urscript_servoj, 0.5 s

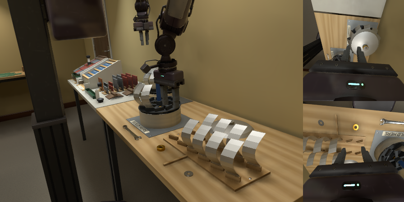R joints 85 67 -123 131 -59 -27 139, 289 -237 937, 4 2 -100, -15 99 1, 48. L joints 130 53 -138 96 -74 21 35, 495 357 1132, 0 0 -100, 100 0 0, 22. Torso joints 867. Base. Camera -114 -897 1183, 42 86 -29, 88 -46 -8
servoj([1.4898, 1.1640, -2.1410, 2.2882, -1.0327, -0.4638, 2.4203]) # right
rq_move(144) # right
servoj([2.2675, 0.9300, -2.4029, 1.6674, -1.2899, 0.3733, 0.6172]) # left
rq_move(205) # left
set_torso([0.867])
set_base([0.000, 0.000, 0.0000])

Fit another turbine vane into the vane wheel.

servoj([1.4476, 1.4512, -2.1603, 2.1786, -0.9010, -0.4144, 2.1479]) # right
servoj([2.2638, 0.9255, -2.4028, 1.6618, -1.2883, 0.3749, 0.6161]) # left
